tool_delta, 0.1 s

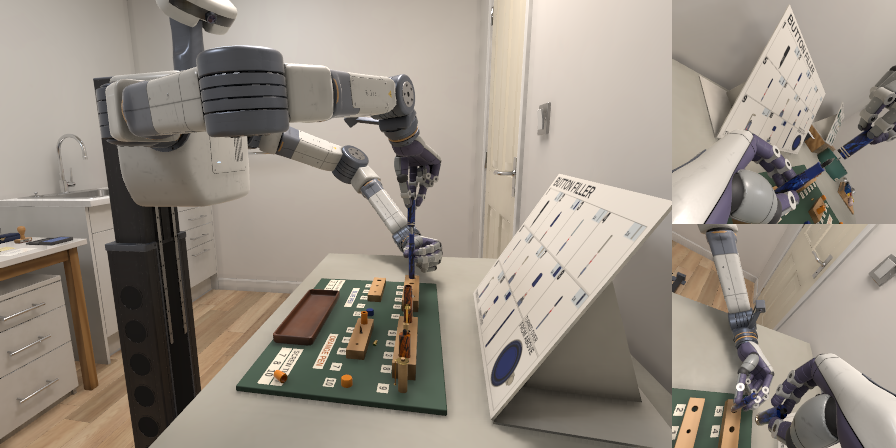R 155 104 802, 1 100 -1, 64 0 77, 10, tips 15 33 124, 23 57 125, 6 57 125, -10 42 58, -22 41 52. L 167 235 845, -59 0 -81, -81 0 59, 9, tips 15 -36 125, 23 -59 126, 6 -60 125, -10 -43 56, -22 -41 51. Base. Camera 1121, -1 18 98, 100 3 0

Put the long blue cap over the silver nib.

R515529495500500497490t500506499i499496499m500497499r500499501l500500500 L501499499500500500491t504476491i499513495m499510496r500501500l501501501 B500500500
